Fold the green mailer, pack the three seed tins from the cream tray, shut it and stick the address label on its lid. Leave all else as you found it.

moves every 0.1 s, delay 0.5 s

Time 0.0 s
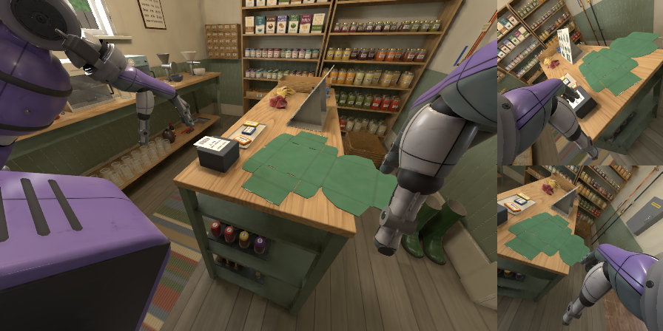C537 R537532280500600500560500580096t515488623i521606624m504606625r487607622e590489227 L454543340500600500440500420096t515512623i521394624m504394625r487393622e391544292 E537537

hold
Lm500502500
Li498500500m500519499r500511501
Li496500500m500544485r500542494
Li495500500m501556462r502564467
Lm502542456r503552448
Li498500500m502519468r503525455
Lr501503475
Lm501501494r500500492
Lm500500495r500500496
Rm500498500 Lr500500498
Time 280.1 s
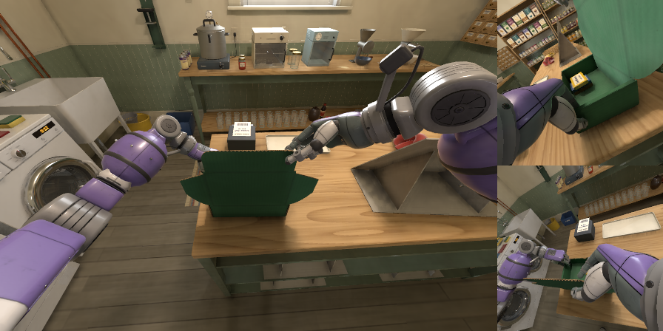C546 R521558314421555473499543590010t515529625i515566625m507543574r490540566e615554263 L472613343513598487401512495000t515464624i517446625m507454563r490458556e419575283 E500546

R500507517483504504500i500495500
R500508516480505504500i500495500
R500508514480504504500t501500500i501495500
R500509511480504503500i501495500
R500510509480505503500t501503499i501498499
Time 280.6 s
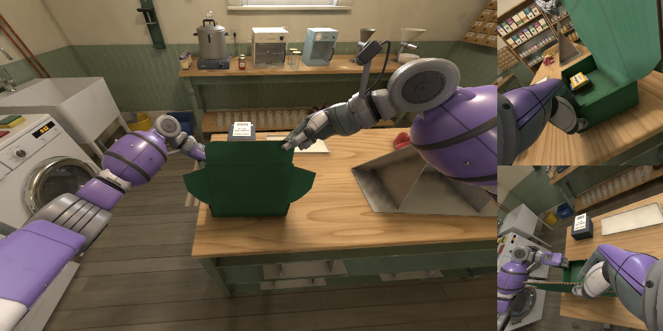C546 R521559324418548467498555583004t515532625i516560625m507543574r490540566e609557270 L472613343513598487401512495000t516464624i517446625m507454563r490458556e419575283 E500546

R500510507480505502500t501512497i501491496m500500498r500500498
R500510506480504502500t502521494i503484492m500500497r500500497
R500511504480504502500t503525491i504480490m500500497r500500497
R500513503479503501500t503521492i503485492m500500497r500500497
R501515501479503500500t504524491i503485492m500500497r500500497
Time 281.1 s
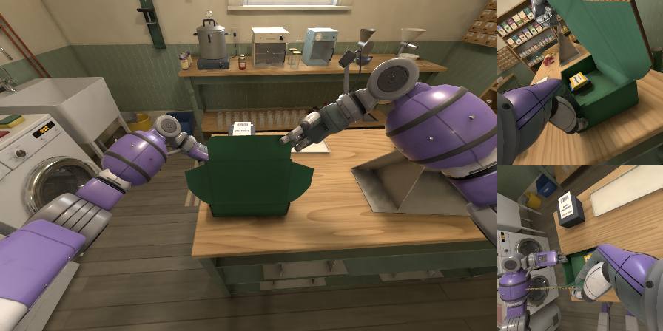C546 R521563331413528459499582557004t515528625i517553626m507543574r490540566e603559277 L472613343513598487401512495000t516464624i517446625m507454563r490458556e419575283 E500546

R501516499479503499500m500500497
R501517497478503499500t505526490i502489494m500500497r500500497
R501518495478503500500i502491495m500500497
R501519493478503499500
R501519491479503499500i502492496m500500497r500501498
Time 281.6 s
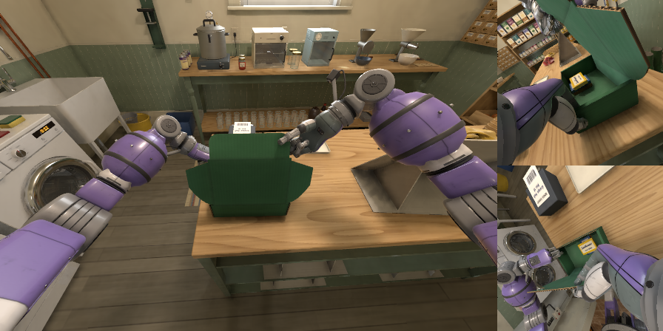C546 R521567333409507460499598518000t514532624i518544622m507543570r490540562e597561282 L472613343513598487401513495000t516464624i517446625m507454563r490458556e419575283 E500546

R501517490479503499500
R501515489479502498500
R501515488479502498500i502489493m500501499r500501499
R501513489482502498500
R500505497499500499500e503498498
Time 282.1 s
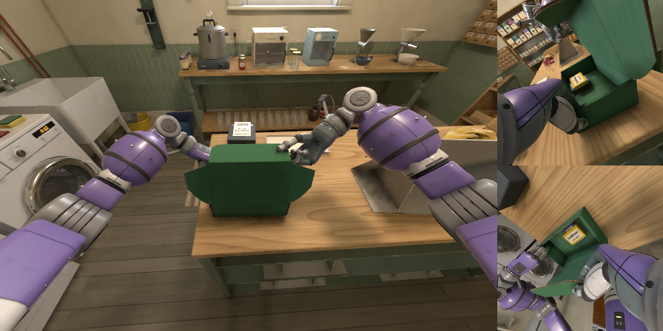C546 R521574331406493466500598481000t515532624i518544622m507543566r490540559e594563283 L472613343513598487401513495000t516464624i517446625m507454563r490458556e419575283 E500546

R500496505517498500500i502488494m500501499r500502500
R501490509526497501500
R500488508527496501500
R500486506528496501500t503522491i503486493
R501484503528496500500
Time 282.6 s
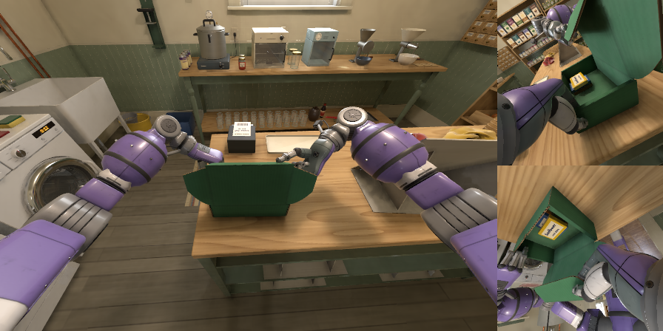C546 R521579326405485472500588452000t516533624i519546622m507544563r490542556e593567281 L472613343513598487401513495000t516464624i517446625m507455563r490458556e419575283 E500546

R500483500527496500500
R500485500525496500500t504524491i503484492
R501490501516497500500
Rt504516494i502490496
R500500501501500501500t503509497i500496499
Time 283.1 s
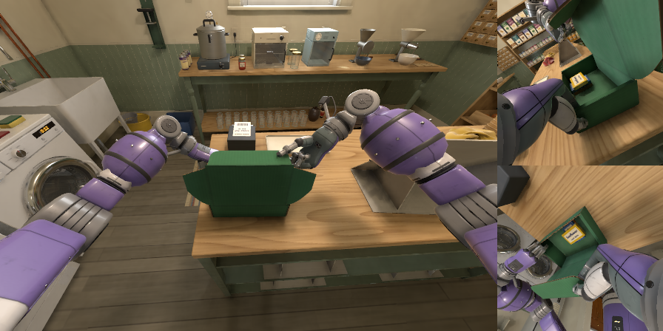C546 R521572328408501462501600500000t515535623i518547623m507545562r490544556e597563280 L472613343513598487401513495000t516464624i517446625m507455563r490458556e419575283 E500546

Rt504509497
hold
hold
Rt503508498i501496499 L499507499t501485495i502513495r500499499
Rt501503499i500499499 L499504499t500495499i500505499r500499500
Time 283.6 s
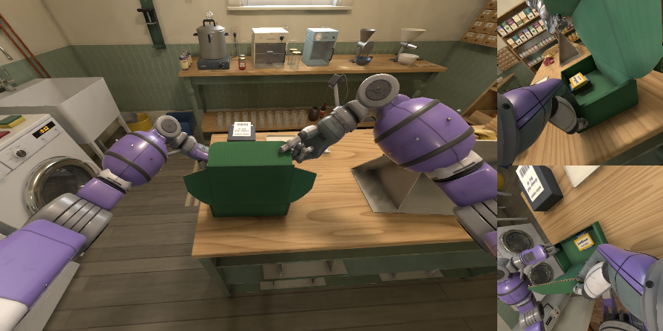C546 R521568328409510459500597524000t514535623i519547623m507545562r490544556e600561278 L472613343513598487401513495000t516464624i517445625m507455563r490458556e419575283 E500546

Rt500499500i500501500 L499501499t500501500i500499500m500499500r500501500
Rt500499500i500502500 L499499499m500499500r500501501
Rt501498500i500502500 L499499499t500502500i500499499
Rt500498500i499503500 Lt500502500i500499500
Rt501495500i499508500m500500502r500499502 Lt500506500i499494500m500501501r500500501
Rt500490500i498517501r500499505 Lt500511500i499486500m500501504r500501505
Rt500488500i498520501m500499507r500499505 Lt500511500i499486500m500502507r500502506
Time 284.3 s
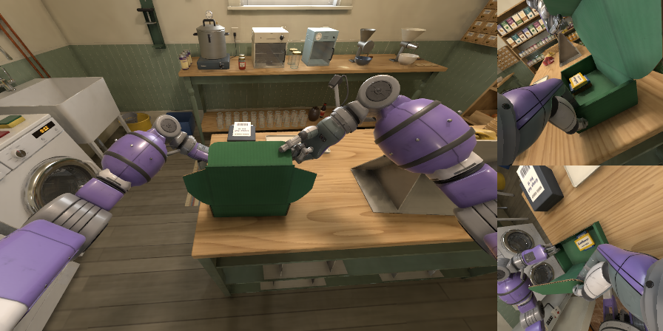C546 R521568328409510459499597524000t514533624i517548624m507545562r490544556e600562278 L472613343513598487401512495000t515465624i516444625m507455563r490457556e419575283 E500546

Rt500492500i499515501m500497506r500499505 Lm500501504r500502506
Rt500497501m500499507r500499505 Lm499501507r500501505
Rm499500505r500498504 Lm499501505r500500503
Ri500501500r500499503 Lm499501506
Rm500500502 L501503499m500500505
